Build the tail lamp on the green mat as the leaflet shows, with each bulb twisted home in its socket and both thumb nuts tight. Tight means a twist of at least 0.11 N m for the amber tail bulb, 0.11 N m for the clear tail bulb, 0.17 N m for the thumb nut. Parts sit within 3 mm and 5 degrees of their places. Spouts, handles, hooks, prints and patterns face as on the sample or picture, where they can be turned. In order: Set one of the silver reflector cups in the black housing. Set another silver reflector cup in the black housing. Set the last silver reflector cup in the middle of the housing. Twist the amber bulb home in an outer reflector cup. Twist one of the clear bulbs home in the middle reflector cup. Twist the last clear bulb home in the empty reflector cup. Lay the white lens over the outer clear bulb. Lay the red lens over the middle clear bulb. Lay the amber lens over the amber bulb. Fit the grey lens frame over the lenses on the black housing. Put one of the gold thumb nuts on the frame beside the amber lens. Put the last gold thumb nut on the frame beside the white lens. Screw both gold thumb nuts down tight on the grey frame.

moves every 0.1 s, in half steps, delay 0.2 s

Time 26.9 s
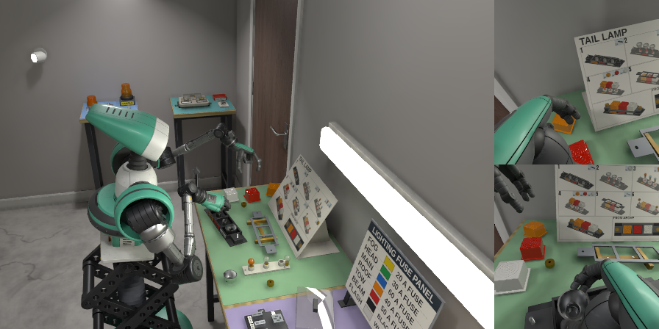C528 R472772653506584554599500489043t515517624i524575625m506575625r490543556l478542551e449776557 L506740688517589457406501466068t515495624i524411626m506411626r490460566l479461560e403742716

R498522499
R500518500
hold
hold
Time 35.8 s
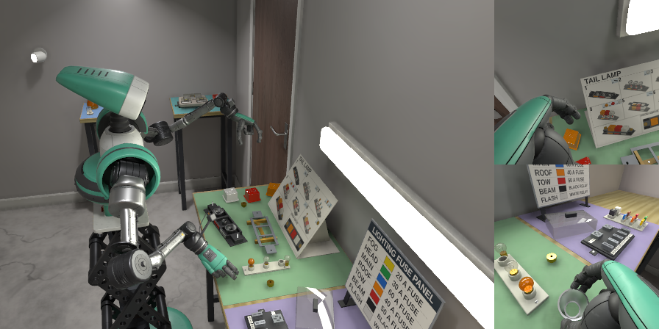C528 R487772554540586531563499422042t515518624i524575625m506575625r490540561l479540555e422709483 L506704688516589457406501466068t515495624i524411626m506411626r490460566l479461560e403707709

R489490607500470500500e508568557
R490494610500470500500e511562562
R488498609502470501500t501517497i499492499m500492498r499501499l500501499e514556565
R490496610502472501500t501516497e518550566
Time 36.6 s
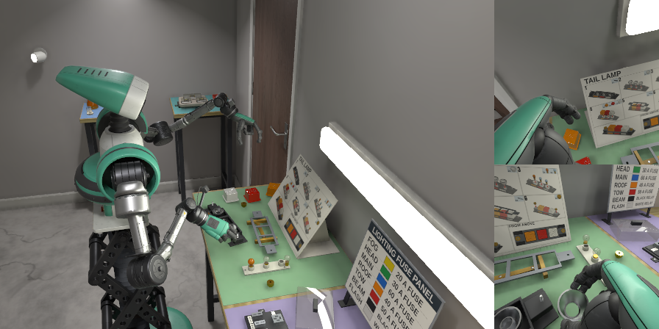C528 R483765600523587545590499456043t515517624i523575625m506575625r490542557l478541551e429733509 L506704688516589457406501466068t515495624i524411626m506411626r490460566l479461560e403707709

R491498608500472500500t501517497i500491499m500492498e528522575
R490500610500470500500t501518497e528516575
R492510598502472501500i499492499e523510563
R492526577502478501500t501516497e515506546
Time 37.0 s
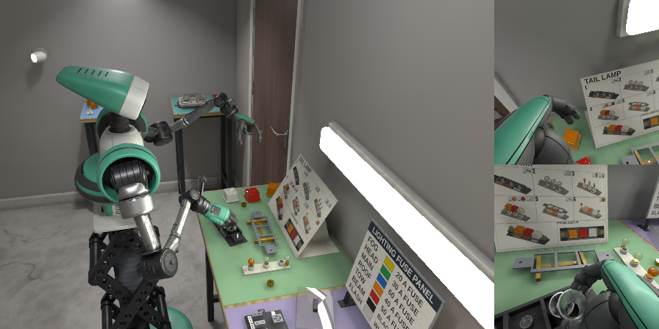C528 R481765621514587548596500473043t515517624i524575625m506575625r490543556l478542551e434737521 L506704688516589457406501466068t515495624i524411626m506411626r490460566l479461560e403707709

R496528547502484501500t501514498i499493499m500493499
R499516518i499494499
Rt501513498
Rt501512498m500494498
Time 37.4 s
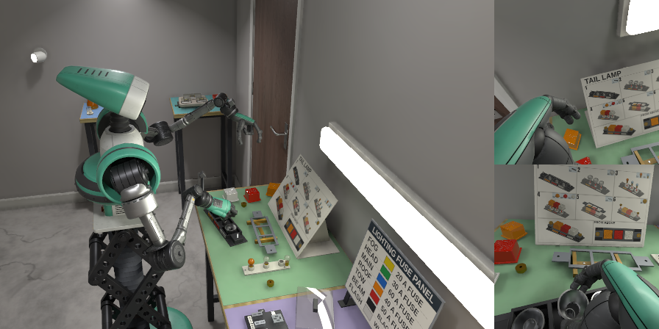C528 R479769638505586550599500489043t515517624i524575626m506575625r490543556l478542551e438739532 L506704689516589457406501466068t515495624i524411626m506411626r490460566l479461560e403707709

Ri500494499
Rt501511498i500495499
Rt502512498
Rt502514498i499494499
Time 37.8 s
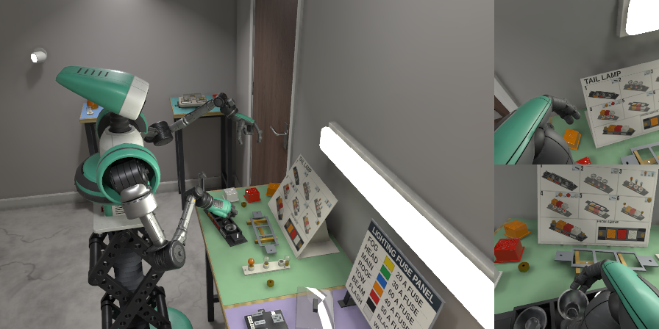C528 R479770638505586551600500490043t515517624i524575625m506575625r490543556l478542551e438739532 L506704688516589457406501466068t515495624i524411626m506411626r490460566l479461560e403707709

R501502498t502517497i499492499m500492498
Rt501518497
hold
R500498500t501517497
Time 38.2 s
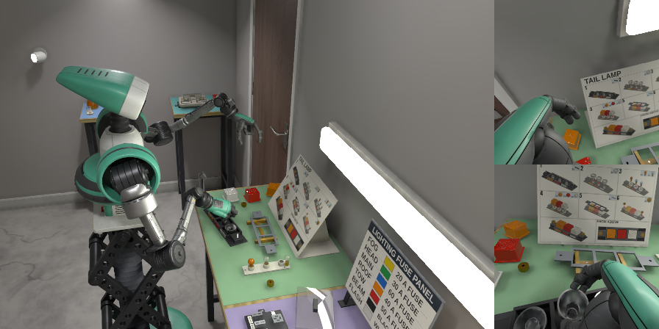C528 R479770638505586551600500490043t516517624i524575625m507575625r490543556l478542551e437739532 L506704688516589457406501466068t515495624i524411626m506411626r490460566l479461560e403707709

R500500500t501516498
R499508502498500499500
R499518504496500499500t501514498i499493499m499493498
R497524503496500499500t501513498
R498526501496500499500t501512498i499494499m500494499
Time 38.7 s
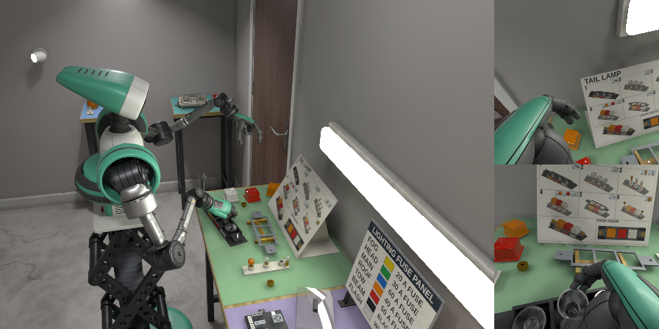C528 R479771638505587550600500490043t515517625i524575626m507575625r490543556l478542551e437739532 L506704688516589457406501466068t515495624i524411626m506411626r490460566l479461560e403707709

R500524500t501511498i499495499m500495499
R500522500
hold
R500504500t501515498i499493499m500493498
